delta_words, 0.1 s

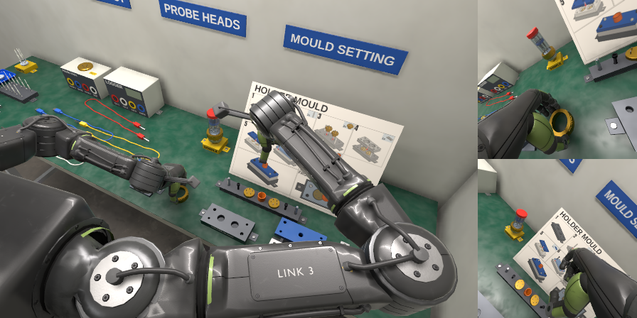R 76 514 505, 0 100 0, 26 0 97, 28, tips 16 17 106, 16 76 108, 6 44 74, -10 41 66, -21 39 59. L -170 714 523, 1 100 0, -14 0 -99, 52, tips 15 -14 124, 21 -81 125, 4 -81 125, -13 -81 122, -28 -82 110. Camera 738, 1 73 68, 100 -2 0

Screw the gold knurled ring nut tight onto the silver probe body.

R open 1i500500500m500500500r500500499l500500500 L down 3 near 1 tipaway 0 open 1t500498500i500500500m500498500r500503500l500501499
